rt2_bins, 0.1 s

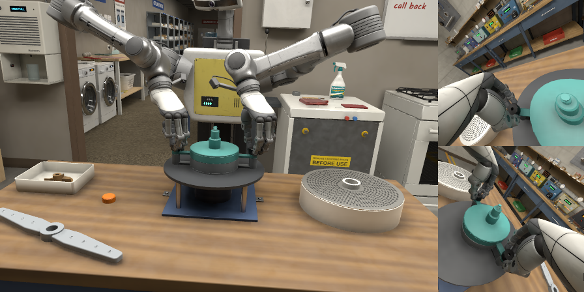R 552 -100 974, 0 1 -100, 83 56 0, 21, tips 15 30 135, 26 68 136, 7 68 136, -11 44 71. L 552 111 974, 0 1 -100, -83 -56 0, 21, tips 15 -30 134, 26 -67 136, 7 -67 136, -11 -44 71. Base. Camera 1382 57 1245, -95 -5 -31, -6 100 4

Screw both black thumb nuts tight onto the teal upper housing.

0 128 128 127 128 129 108 240 129 136 127 127 124 128 127 127 127 128 128 127 128 128 128 128 128 109 243 129 122 126 127 131 127 127 130 127 128 128 127 128 128 128
